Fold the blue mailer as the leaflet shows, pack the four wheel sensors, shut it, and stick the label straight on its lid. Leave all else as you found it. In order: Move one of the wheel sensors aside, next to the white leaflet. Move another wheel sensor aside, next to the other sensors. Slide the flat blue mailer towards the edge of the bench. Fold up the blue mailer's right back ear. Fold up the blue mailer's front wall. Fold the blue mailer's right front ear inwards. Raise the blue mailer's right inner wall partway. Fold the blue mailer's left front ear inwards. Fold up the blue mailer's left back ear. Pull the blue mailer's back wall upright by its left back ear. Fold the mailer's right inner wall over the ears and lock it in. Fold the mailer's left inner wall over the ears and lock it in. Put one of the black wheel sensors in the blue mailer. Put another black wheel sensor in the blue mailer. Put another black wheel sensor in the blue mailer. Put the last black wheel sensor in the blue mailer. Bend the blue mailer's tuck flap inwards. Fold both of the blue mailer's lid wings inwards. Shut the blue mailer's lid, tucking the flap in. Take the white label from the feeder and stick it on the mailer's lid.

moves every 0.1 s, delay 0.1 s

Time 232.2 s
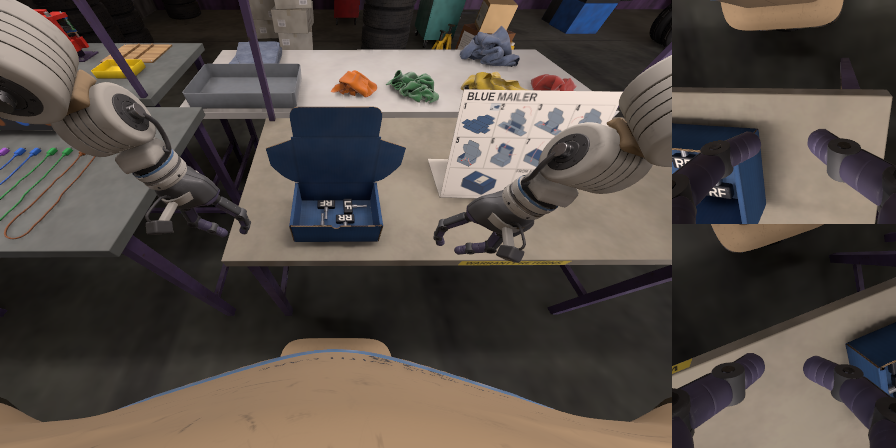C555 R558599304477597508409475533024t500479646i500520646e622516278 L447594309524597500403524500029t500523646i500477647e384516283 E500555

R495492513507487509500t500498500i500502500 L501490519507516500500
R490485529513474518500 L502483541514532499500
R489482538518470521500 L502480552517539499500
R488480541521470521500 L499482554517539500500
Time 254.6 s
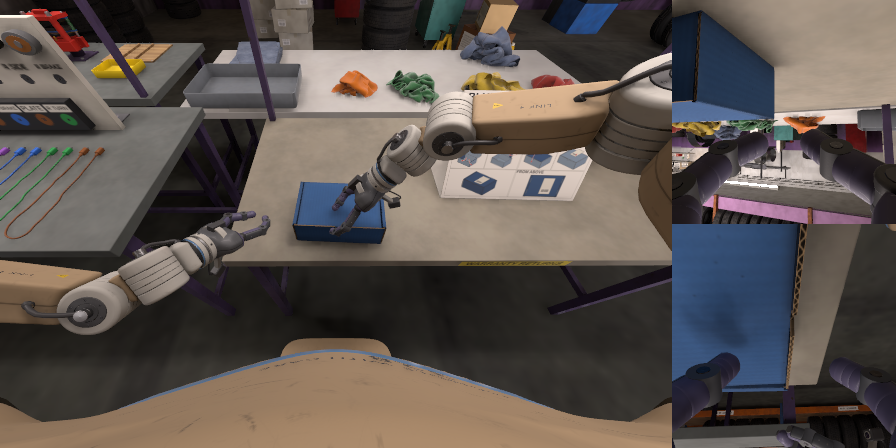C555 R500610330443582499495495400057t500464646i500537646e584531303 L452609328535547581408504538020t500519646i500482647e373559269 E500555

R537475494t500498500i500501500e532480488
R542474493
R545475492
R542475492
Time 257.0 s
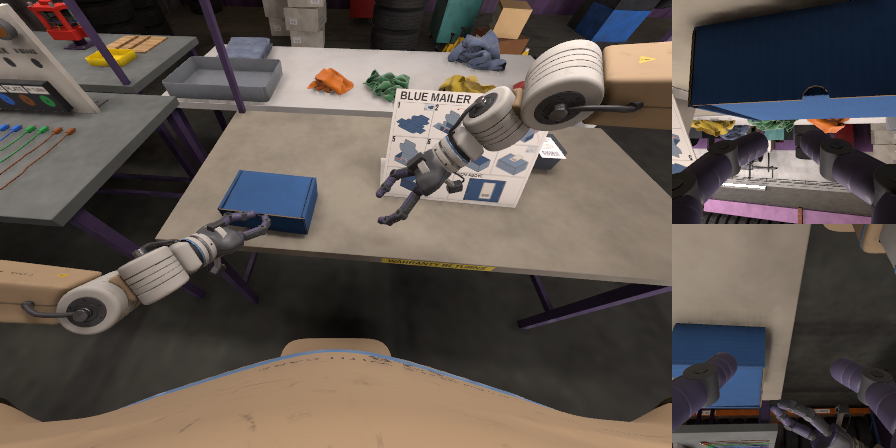C555 R525595326442582498495495400059t500462645i500538646e603520292 L452609328535547581408503538020t500519646i500482647e369559271 E500555

B492427516
B492430515
B492431515
B492436514
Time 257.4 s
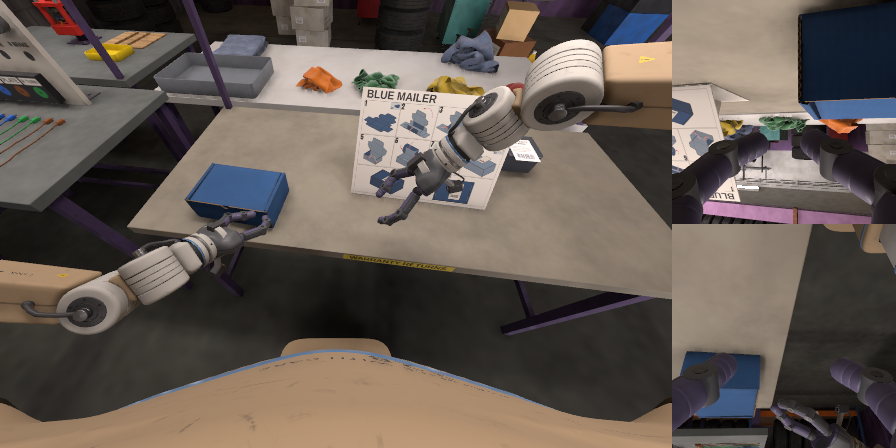C555 R525595326442582498495495400059t500462645i500538646e603520292 L452609328535547581408503538020t500519646i500482647e369559271 E500555

B493439513
B494446511
B494450510
B494455510
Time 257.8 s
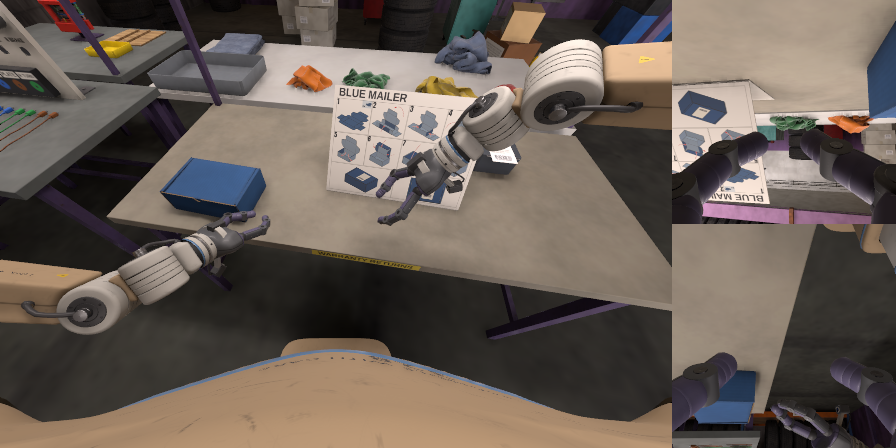C555 R525595326442582498495495400059t500462645i500538646e604520292 L452609328535547581407503538020t500519646i500482647e369559270 E500555

B496463508
B497470507
B497478505
B498485503
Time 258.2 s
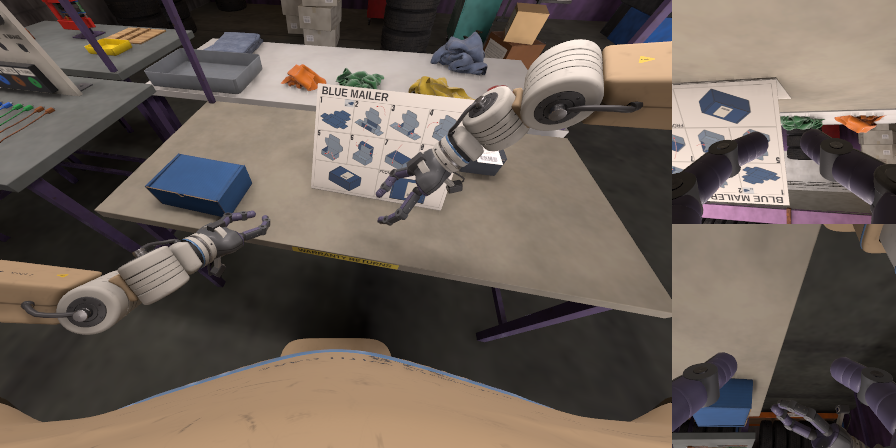C555 R524595326442582498495495400059t500462645i500538646e605520292 L451609328535547581407503538020t500519646i500482647e370559270 E500555

B499493501
hold
hold
hold
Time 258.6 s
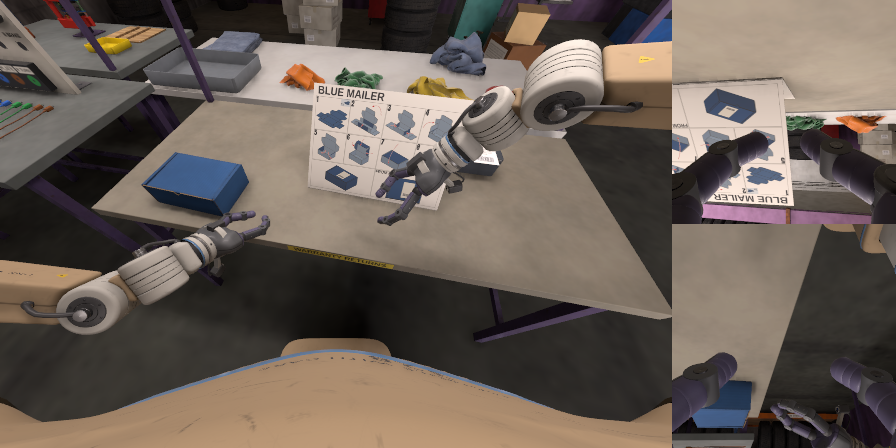C555 R525595326442582498495495400059t500462645i500538646e607520292 L452609328535547581407503538020t500519646i500482647e372559269 E500555

hold
hold
R522504507499518504500t500509500i500491500
R543508515497535508500t500512500i500488500
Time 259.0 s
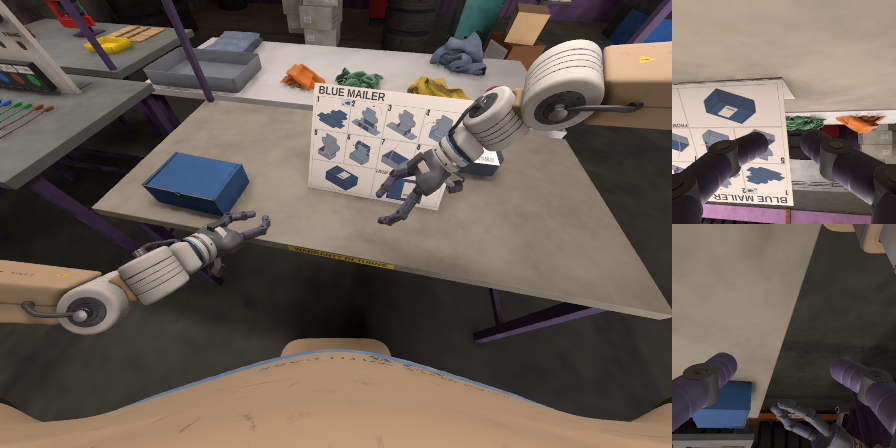C555 R525595326442581500493495400059t500462645i500538646e607520292 L452609328535547581408503538020t500519646i500482647e372559269 E500555

R556507518496542511500t500512500i500488500
R556503518495541513500t500510500i500488500
R556499520494541515500t500502500i500496499
R556497521493540517500t500503500i500497500e530515459
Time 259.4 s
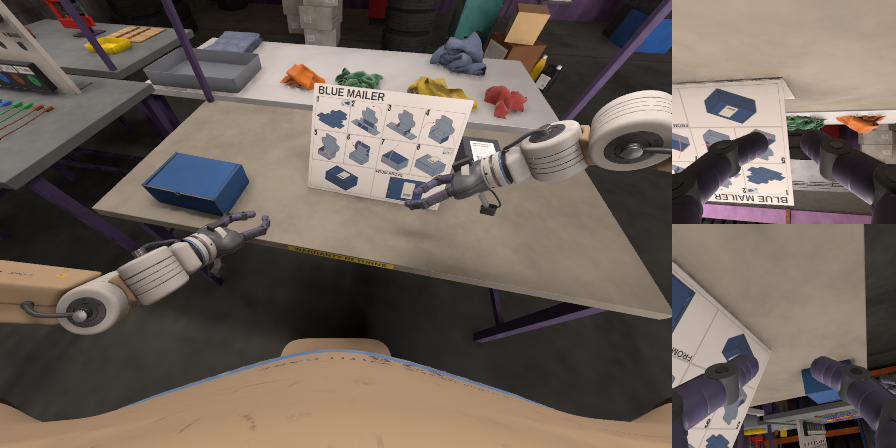C555 R547597336438572531440482422030t500477646i500523646e626529277 L452609328535547581408503538020t500519646i500482647e372559270 E500555

R556497522493540519500i500497500e523512463
R554497522493538519500t500506499i500491498
R552499523493537520500t500501500i500499500
R551501525493536522500t500504499i500494498
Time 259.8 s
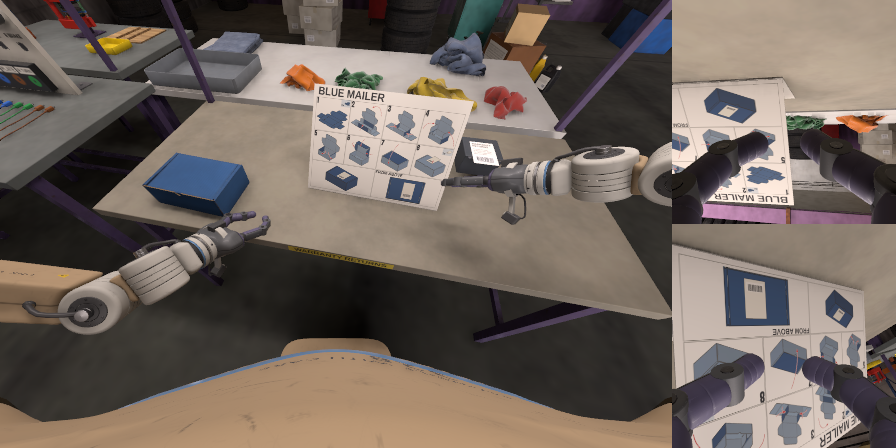C555 R571597346446561558416455469021t500480645i500518645e636535261 L452609329535547581408503538020t500519646i500482647e372559270 E500555

R551504527493537524500t500499501i500503501
R549507528494537525500i500502501
R546512529496535526500
R542516530499534527500
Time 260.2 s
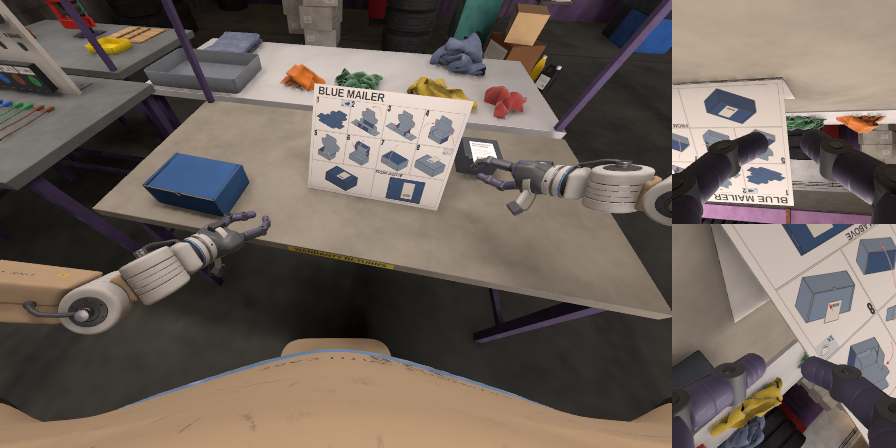C555 R593599359462552577434427517022t500480646i500519646e638540256 L452609329535547581408503538020t500519646i500482647e372559270 E500555

R540523533501533528500
R536527533502531528500e485525526
R532532534504528527500e478533531
R527533532506525525500e472539531
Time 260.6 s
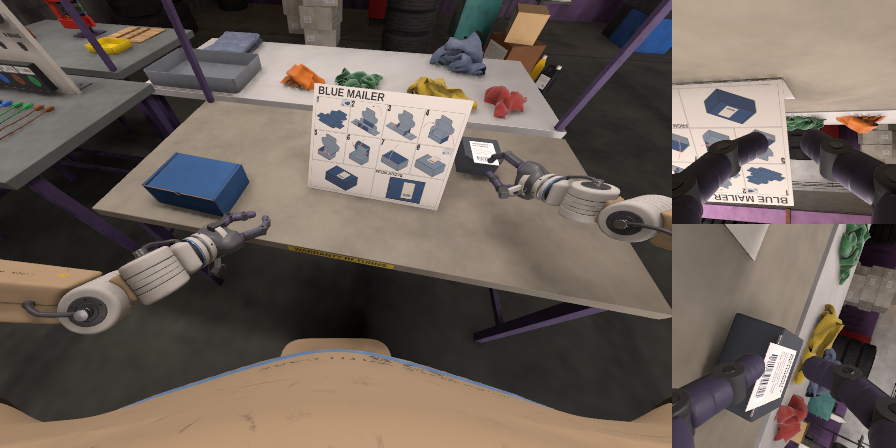C555 R611609374482540590482409537023t500480646i500520646e635548263 L452609328535547581408503538020t500519646i500482647e372559270 E500555

R515523520504516516500e478530521
R503508506502506506500
hold
hold
